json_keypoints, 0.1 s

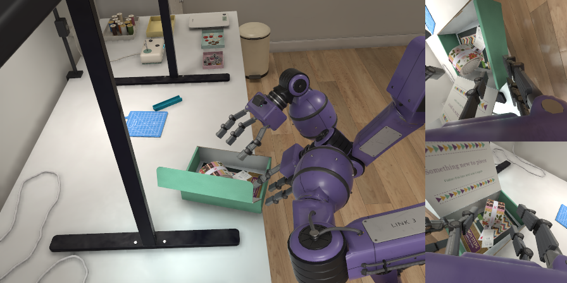R 603 -226 149, 71 37 -60, 47 -88 0, 82. L 519 -125 71, 61 -17 -78, -75 21 -63, 41. Camera 628 599 896, 3 -75 -66, -100 0 -6
{"right": {"points": [517.3, -270.9, 220.3, 578.7, -180.9, 148.6, 626.5, -271.1, 149.0]}, "left": {"points": [446.4, -104.7, 164.5, 496.3, -118.7, 52.1, 541.8, -131.8, 90.4]}}

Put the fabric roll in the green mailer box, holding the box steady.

{"right": {"points": [499.2, -283.8, 246.1, 560.6, -190.5, 178.8, 610.8, -279.4, 178.8]}, "left": {"points": [443.9, -104.8, 169.3, 494.1, -118.9, 57.0, 539.5, -132.0, 95.5]}}
